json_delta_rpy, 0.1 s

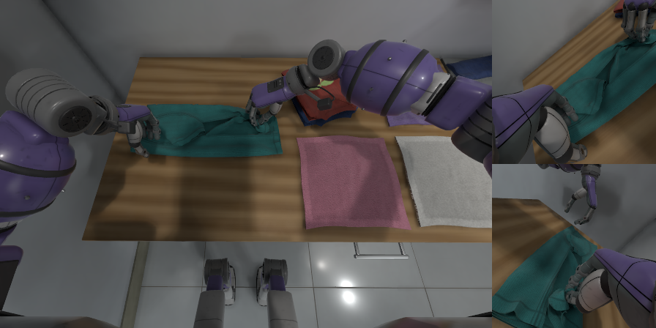R 501 -38 793, 0 15 -99, 0 99 15, 0, tips 18 45 122, 24 58 126, 4 53 124, -13 50 122. L 399 235 836, -20 2 -98, -97 10 20, 42, tips 14 -19 124, 21 -75 125, 4 -75 125, -12 -76 122. Base. Head 0 66. Camera 155 0 1261, 41 0 -91, 0 -100 0

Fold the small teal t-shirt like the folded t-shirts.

{}
